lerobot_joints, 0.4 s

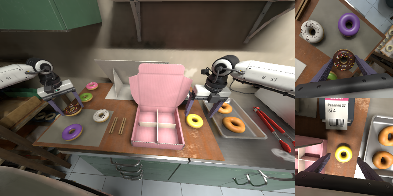R joints 99 28 -102 81 -81 83 -139, 531 -142 85, 0 0 -100, 20 -98 0, 110. L joints 93 84 -97 89 -90 86 -119, 400 545 56, 0 1 -100, -84 55 0, 88. Torso joints 379. Base. Head 16 42. Camera 150 23 485, 72 20 -67, 27 -96 0
{"right_j1.pos": 98.9, "right_j2.pos": 27.5, "right_j3.pos": -101.8, "right_j4.pos": 81.0, "right_j5.pos": -81.0, "right_j6.pos": 83.4, "right_j7.pos": -139.4, "right_grip.pos": 86, "left_j1.pos": 93.1, "left_j2.pos": 84.4, "left_j3.pos": -96.8, "left_j4.pos": 89.1, "left_j5.pos": -90.0, "left_j6.pos": 86.3, "left_j7.pos": -118.5, "left_grip.pos": 69, "t1.pos": 379.1, "forward.pos": 0.0, "left.pos": 0.0, "turn_left.pos": 0.0, "pan.pos": 15.7, "tilt.pos": 42.0}

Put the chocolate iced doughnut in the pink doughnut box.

{"right_j1.pos": 98.9, "right_j2.pos": 27.5, "right_j3.pos": -101.8, "right_j4.pos": 81.0, "right_j5.pos": -81.0, "right_j6.pos": 83.4, "right_j7.pos": -139.4, "right_grip.pos": 86, "left_j1.pos": 96.0, "left_j2.pos": 82.1, "left_j3.pos": -92.1, "left_j4.pos": 100.7, "left_j5.pos": -89.8, "left_j6.pos": 92.4, "left_j7.pos": -105.1, "left_grip.pos": 67, "t1.pos": 379.0, "forward.pos": 0.0, "left.pos": -0.1, "turn_left.pos": 0.0, "pan.pos": 15.6, "tilt.pos": 42.0}
